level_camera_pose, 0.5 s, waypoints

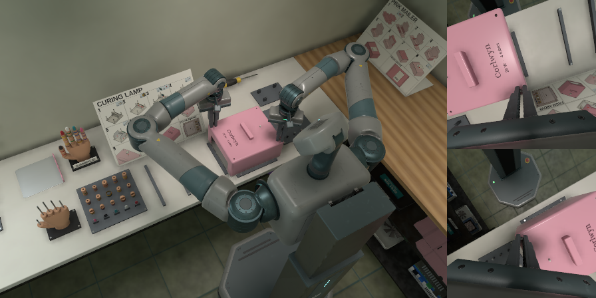R 290 1339 985, 0 100 0, -98 0 18, 7. L 10 1340 1054, 0 100 0, -95 0 -31, 8. Base. Camera 1464, 3 82 57, 100 -4 0
R573835496500600500402500518007 L503835513500600500405500469008 B500500500

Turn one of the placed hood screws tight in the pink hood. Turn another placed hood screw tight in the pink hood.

R572835496500600500402500518000 L503835514500600500400500508000
